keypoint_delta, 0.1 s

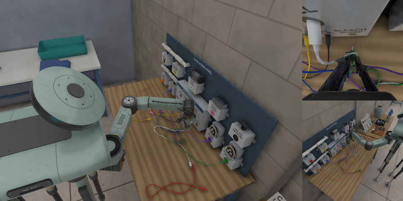R 261 1005 940, 14 97 22, 35 16 -92, 12. Base. Camera 1072, 0 63 77, 100 0 0

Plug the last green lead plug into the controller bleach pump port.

R500499501504503488495499511 B500500500
